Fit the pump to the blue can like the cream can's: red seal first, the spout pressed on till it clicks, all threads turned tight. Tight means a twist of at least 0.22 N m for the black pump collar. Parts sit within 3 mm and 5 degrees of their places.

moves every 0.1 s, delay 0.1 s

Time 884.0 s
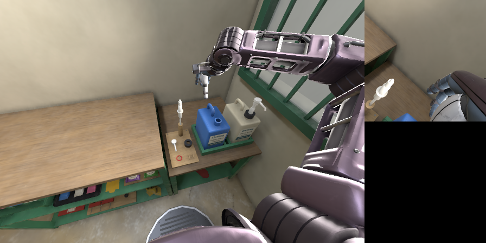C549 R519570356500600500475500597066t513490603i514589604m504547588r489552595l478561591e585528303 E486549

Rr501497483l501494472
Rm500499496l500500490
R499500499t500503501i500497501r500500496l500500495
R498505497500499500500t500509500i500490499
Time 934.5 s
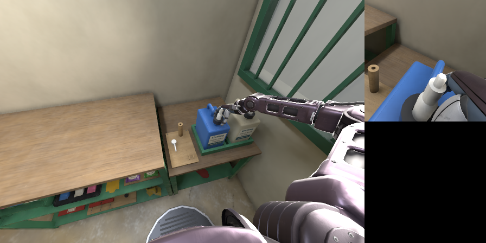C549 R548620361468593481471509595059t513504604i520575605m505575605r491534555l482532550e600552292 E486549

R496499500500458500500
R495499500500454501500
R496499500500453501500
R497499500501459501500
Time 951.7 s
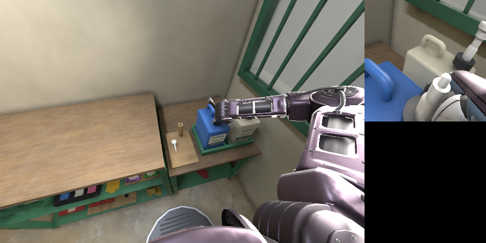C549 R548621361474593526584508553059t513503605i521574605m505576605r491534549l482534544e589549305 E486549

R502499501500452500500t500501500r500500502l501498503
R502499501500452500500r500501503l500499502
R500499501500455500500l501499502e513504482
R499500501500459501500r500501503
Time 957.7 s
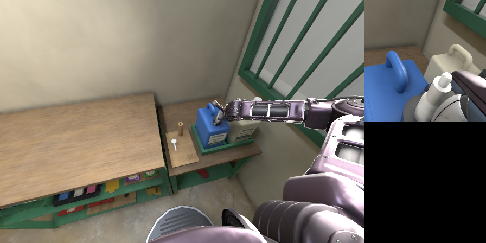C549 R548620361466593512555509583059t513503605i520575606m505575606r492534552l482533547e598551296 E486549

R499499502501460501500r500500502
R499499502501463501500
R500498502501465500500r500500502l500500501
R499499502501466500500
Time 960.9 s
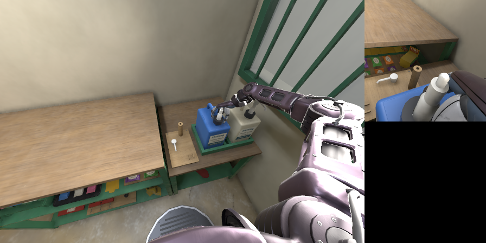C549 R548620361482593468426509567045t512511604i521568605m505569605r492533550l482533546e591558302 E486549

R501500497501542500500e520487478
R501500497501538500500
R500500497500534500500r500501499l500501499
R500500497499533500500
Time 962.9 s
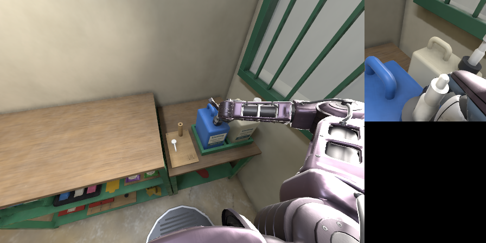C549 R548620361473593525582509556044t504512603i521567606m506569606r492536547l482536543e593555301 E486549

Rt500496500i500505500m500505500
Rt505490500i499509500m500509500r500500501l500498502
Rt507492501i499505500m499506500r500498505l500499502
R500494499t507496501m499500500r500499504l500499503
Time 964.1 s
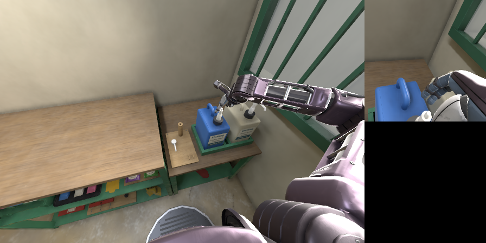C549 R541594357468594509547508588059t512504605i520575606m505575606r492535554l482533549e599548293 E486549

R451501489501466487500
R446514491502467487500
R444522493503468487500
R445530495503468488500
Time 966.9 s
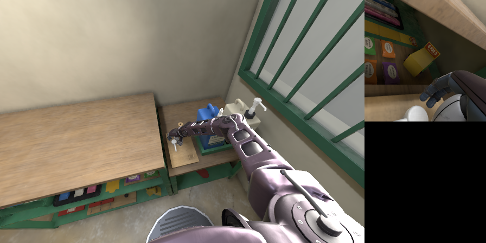C549 R486673361500600500415500552039t513515604i520568606m505566605r492534554l482533549e545585318 E486549

Rl500500501
Ri500502500
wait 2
Rt500506500i500496500m500495500
hold
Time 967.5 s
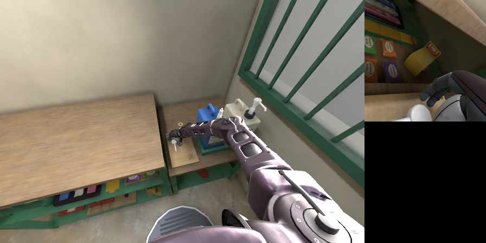C549 R486674361500600500415500552048t512510605i520570606m505570605r492534556l482533550e544587317 E486549

Ri500495500m500495500
Rt500504500i500495500m500495500
Rt500504500i500494500m500495500
Rt500504500i500494500m500495500
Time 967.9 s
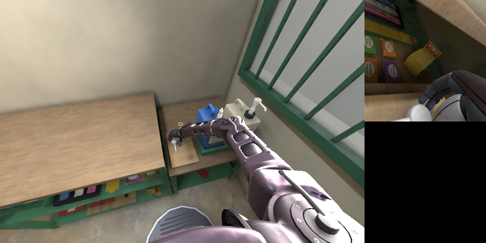C549 R486674361500600500415500552036t513515605i520564606m505564605r492534556l482533550e544587317 E486549

Rt500504500i500494500m500495500
Rt500504500i500494500m500495500
Rt500504499i500497499m500499499
Rt501513497i499495498m500496498r500500498l501500499
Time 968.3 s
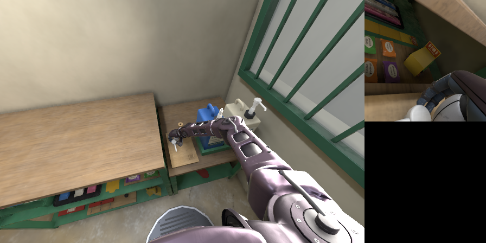C549 R486674361500600500415500552028t512518605i520558606m505558606r492534556l482533550e544587317 E486549

Rt502521494i499491497m500492497l501500498
Rt502523493i499489497m500490497r500500497
Ri499488497m500489497l501500498
Rr500500498l500500498
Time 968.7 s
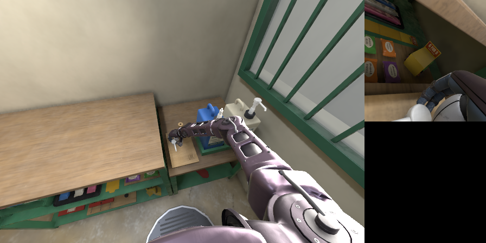C549 R486674361500600500415500552026t513520604i521558605m505559605r492534553l483533548e544587317 E486549

R499496499i498488497r500500498l500500498
R499491499r500500498l500500498
R500485499
R501482499t503522493r500500498l500500498
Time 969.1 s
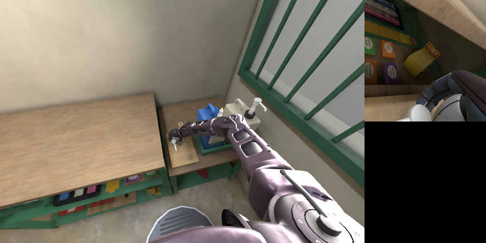C549 R486672361500600500415500552025t512520604i521557605m506558605r492533551l482533546e545585317 E486549

R503475499e514482505
R505465498e521476505
R508452498r499501498l500501499
R511443497
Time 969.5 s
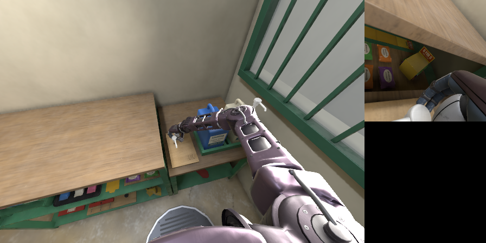C549 R488660361500600500415500552025t513520604i521558605m506558605r492533549l482533544e550577320 E486549

R514438497
R516438496e532460496
R519439496e531461493
R523441496e532465489
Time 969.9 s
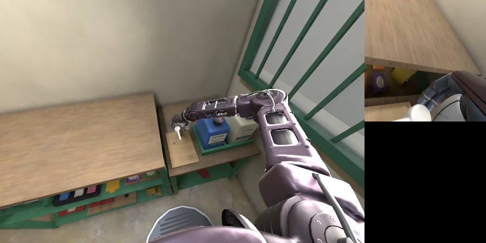C549 R494635360500600501415500552025t513520604i521558605m506558605r491534548l482534544e563562320 E486549

R527442496e533468484
R530443497
R533446497
R535446497
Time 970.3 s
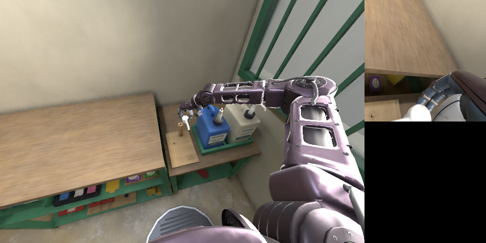C549 R505612359500600500415500552025t513520604i521558605m506558605r491534548l482534544e577548314 E486549

R539450497
R543456498
R545467500
R545477502e521499478
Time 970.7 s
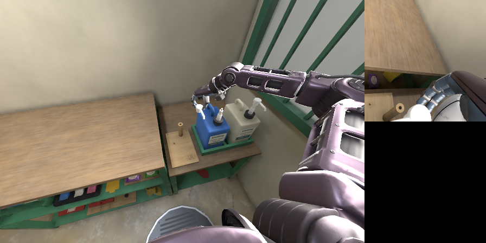C549 R522593358500600500415500552025t513520604i521558605m506558605r491534548l482534544e589543304 E486549

R545488504e519502479
R545496505e516506482
R540501505e512506486
R531503503
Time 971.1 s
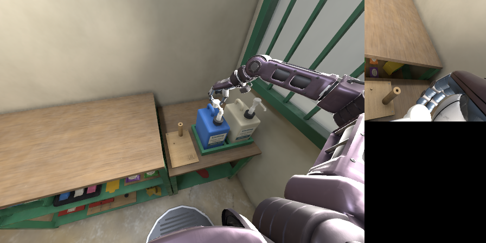C549 R541589360500600500415500552025t513520604i521558605m506558605r491534548l482534544e597544295 E486549

R517502502
R507501501
hold
hold
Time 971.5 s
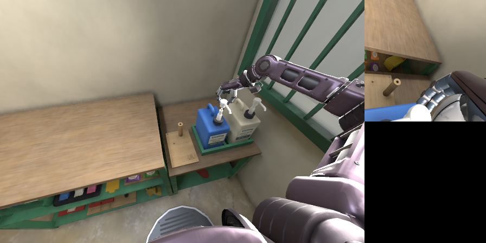C549 R548590361500600500415500552025t513520604i521558605m506558605r491534548l482534544e599545293 E486549

hold
R498503498501501501500
R498506497502501501500
R499509498
R499511499
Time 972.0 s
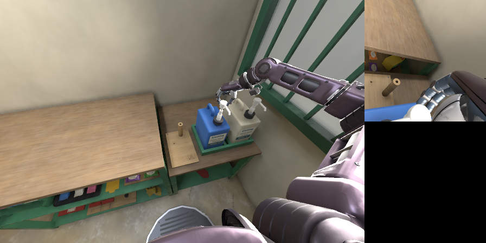C549 R547591361499600501415498553025t513520604i521558605m506558605r491534548l482534544e600546292 E486549

R499511499
R499509499
R499505499
hold
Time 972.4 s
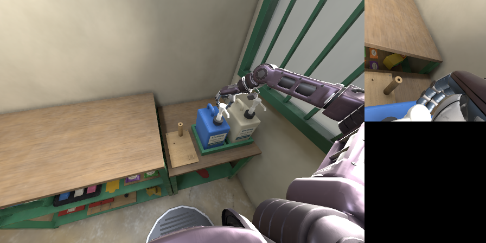C549 R548595361499600501415498553025t513520604i521558605m506558605r491534548l482534544e600547292 E486549

R499501499
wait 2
R499506499t505531488i497483494m499485493r500501499l500501499
R499512499t505533486i497482494m499483493
R499517499t505534486m499484493
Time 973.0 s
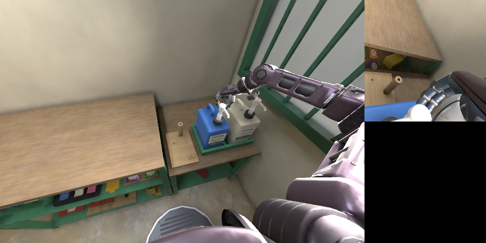C549 R547596361499600502415498553025t513520604i520557605m505558605r491534548l482534543e600548292 E486549

R500521499t504534485r500501500
R500521500
Rr500501500
R500519500498500499500m500485495
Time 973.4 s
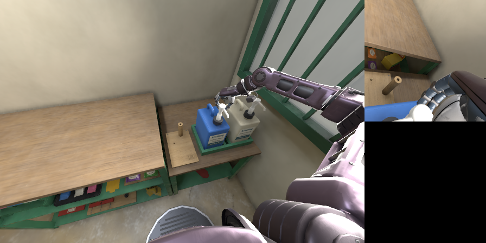C548 R548597362498600504415497553025t512520604i520557605m505557604r491536547l482535543e600549293 E486549

hold
hold
R500512500
R500506499
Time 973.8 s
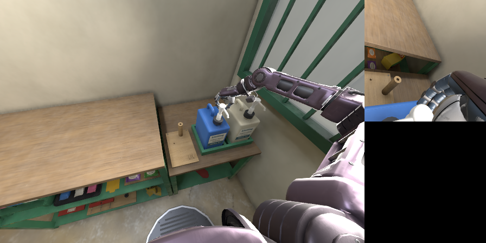C548 R547597362498600504415496553025t512519604i520556605m505557603r492536547l482535543e600549293 E486549

R500501499
R500496499
R499496499
hold
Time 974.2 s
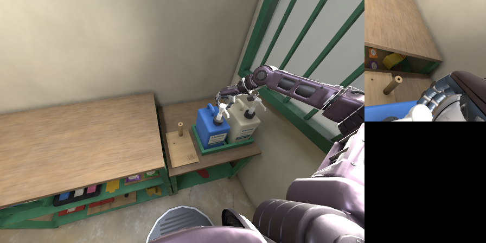C549 R548596360499600502415498553025t512520604i520557605m505558605r492536547l482535543e600548291 E486549

R499497499
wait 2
R499497499t501518495i499490497m500491497
Rt499500500i500499500m500499500
Rt500498500i500502500m500502500
Rt500497500i500504500m500504500
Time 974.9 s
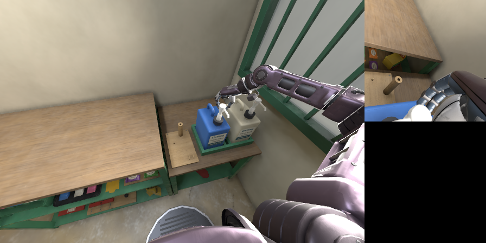C549 R547596360499600502415498553028t512518604i520558606m505558605r492536547l482535543e600548291 E486549

Rt500491500i500511500m500511500r500500501l500500501
R499499499t500483500i500517500m500518500r500497503l501498502
R499492499t500487500i500513500m500513500r500498505l500498504
R500483498r500499503l500499503
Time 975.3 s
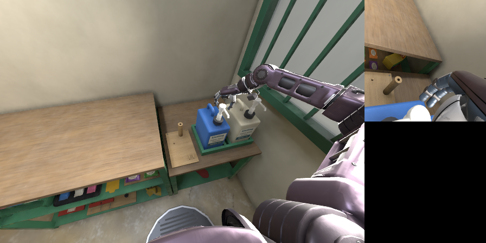C549 R547595361499600502415498553047t512510605i520569606m505569605r492535548l482534544e600548292 E486549

R504468493t500499500r500500502l500500502
R509457487r500500502l500501503
R516452480
R519457476r500500502l500500501
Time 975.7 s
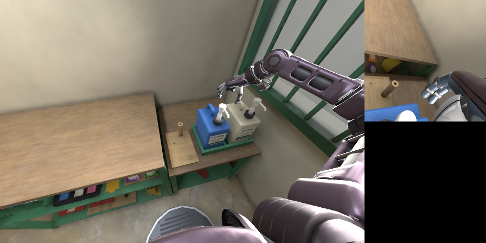C549 R550581357499600502415498553060t512503604i520575606m505576605r492534552l482534548e602546289 E486549

R516468479r500500502l500500501
R510480486
R504491493r500500502l501499501
Rr500500501l501499501
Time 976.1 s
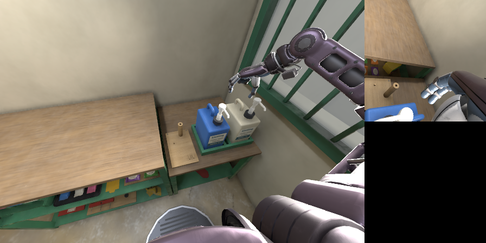C549 R556569350499600502415498553060t512503604i520575606m505576605r492534555l481534549e605546283 E486549

hold
hold
hold
hold
